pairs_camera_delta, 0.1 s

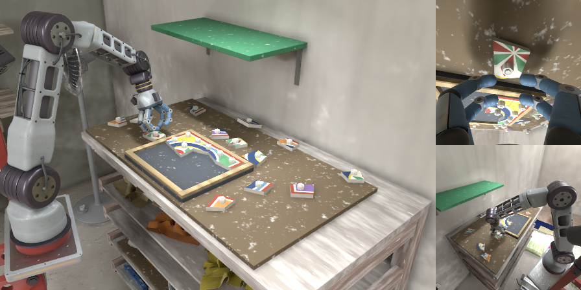R -215 -57 1513, 30 92 23, 56 -37 74, 34, tips 18 -25 131, 18 25 130, -18 25 130, -18 -25 130. Base. Camera 712, 0 -88 -47

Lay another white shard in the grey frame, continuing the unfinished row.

position x=+0 y=+4 z=+2 rotation rx=+0.0 ry=+0.0 rz=+0.1 grip=-9 thumb thumb_x=+0 thumb_y=+6 thumb_z=+0 index index_x=+0 index_y=-4 index_z=+0 middle middle_x=+0 middle_y=-4 middle_z=+0 ring ring_x=+0 ring_y=+4 ring_z=+0
